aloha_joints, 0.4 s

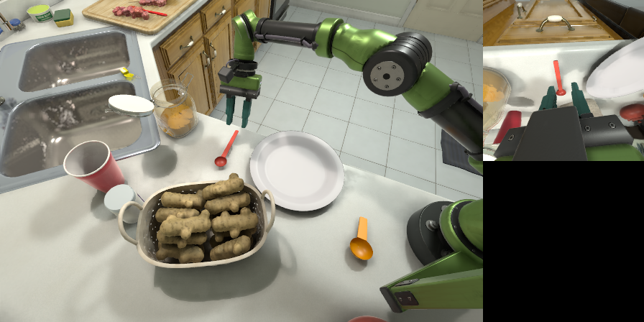R joints -28 66 -1 38 -11 108 26, 453 336 71, -36 25 -90, -58 -81 1, 32. Camera 46 476 533, 51 -19 -84, -35 -94 0
[-0.492, 1.156, -0.018, 0.664, -0.184, 1.883, 0.448, 0.34]

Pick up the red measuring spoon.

[-0.456, 1.243, 0.003, 0.591, -0.118, 1.866, 0.506, 0.34]
